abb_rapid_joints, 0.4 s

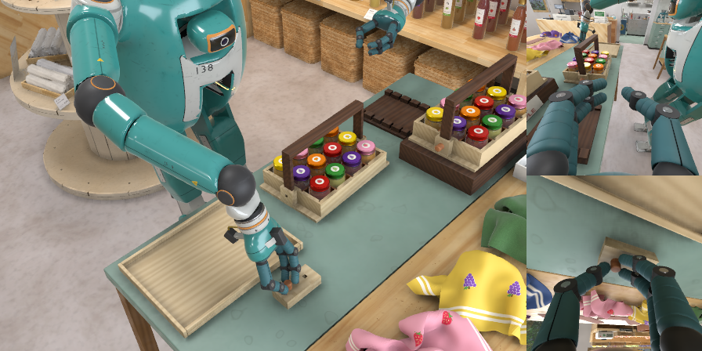R joints 86 54 -87 57 100 -51 -91, 673 -311 843, 33 11 -94, -35 94 -1, 11, tips 0 -14 146, 12 14 147, -12 14 147. L joints 27 96 -48 93 -1 74 148, 356 336 959, 8 -97 -24, -100 -8 0, 20, tips 0 19 145, 12 -18 147, -12 -18 147. Torso joints 467. Base. Camera 1194 -779 1711, -58 49 -65, 70 71 -8
T_ROB_R: MoveAbsJ [86.3,54.1,-87.5,56.6,99.5,-51.1,-91.1], vmax, fine, tool0;
T_ROB_R: g_MoveTo 11.0;
T_ROB_R: Set_thumb [0.0,-14.2,145.6];
T_ROB_R: Set_index [11.5,14.3,146.6];
T_ROB_R: Set_middle [-11.5,13.5,146.8];
T_ROB_L: MoveAbsJ [27.3,96.1,-48.0,93.1,-0.7,73.5,147.8], vmax, fine, tool0;
T_ROB_L: g_MoveTo 20.1;
T_ROB_L: Set_thumb [0.0,19.1,145.1];
T_ROB_L: Set_index [11.5,-18.3,146.6];
T_ROB_L: Set_middle [-11.5,-18.1,146.8];
Set_torso [467.5];
Set_base [0.0,0.0,0.0];

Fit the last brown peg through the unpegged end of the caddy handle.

T_ROB_R: MoveAbsJ [86.3,54.0,-87.5,56.4,99.4,-51.0,-91.2], vmax, fine, tool0;
T_ROB_R: g_MoveTo 0.0;
T_ROB_R: Set_thumb [0.0,-8.3,144.2];
T_ROB_R: Set_index [11.5,10.1,145.4];
T_ROB_R: Set_middle [-11.5,7.5,146.8];
T_ROB_L: g_MoveTo 20.4;
T_ROB_L: Set_index [11.5,-18.4,146.7];
T_ROB_L: Set_middle [-11.5,-18.4,146.7];
Set_base [0.1,0.0,0.0];
